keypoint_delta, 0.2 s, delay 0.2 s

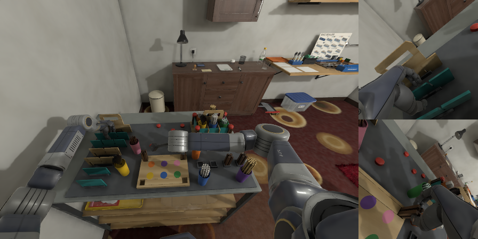R 18 546 378, 22 98 0, -8 2 100, 19, tips 15 29 124, 24 63 125, 6 63 125, -10 42 56, -22 42 51. L -409 581 509, 0 100 0, 6 0 -100, 40, tips 15 -19 125, 24 -74 125, 7 -74 125, -10 -40 66, -22 -39 59. Base. Camera 646, 0 67 74, 100 0 0

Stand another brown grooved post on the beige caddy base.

R500510500499501514501501485t501513496i499493498m500493497r500500500l500500500 L500500500t500500500m500500500r500500500l501500500
